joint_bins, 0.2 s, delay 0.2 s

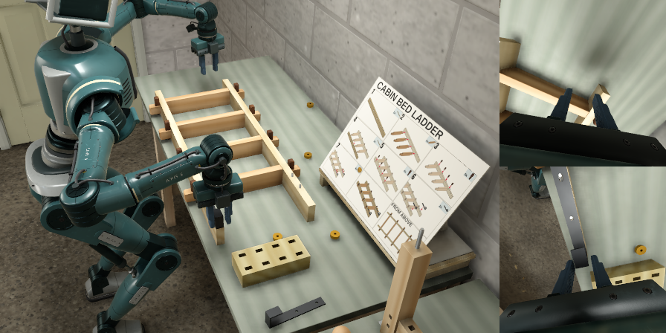R joints 106 110 -96 115 89 -101 -85, 261 -521 86, 0 0 -100, 100 -1 0, 31. L joints 99 49 -91 102 97 -94 -22, 460 220 113, 0 0 -100, 97 25 0, 39. Torso joints 270. Base. Camera 2 -1429 964, 28 75 -60, 94 -35 0

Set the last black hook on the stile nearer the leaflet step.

129 127 132 128 130 124 128 92 130 128 129 128 129 126 128 91 128 128 128 128
